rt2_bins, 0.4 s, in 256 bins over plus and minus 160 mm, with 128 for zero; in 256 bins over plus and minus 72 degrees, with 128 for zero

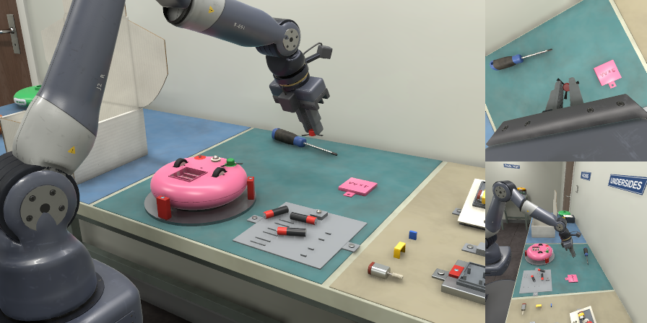R 640 -135 111, 44 -9 -89, -17 -99 2, 14. Base. Camera -317 -677 464, 74 57 -36, 59 -80 -5

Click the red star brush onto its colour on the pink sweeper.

0 73 182 135 129 127 140 255 128 128 128
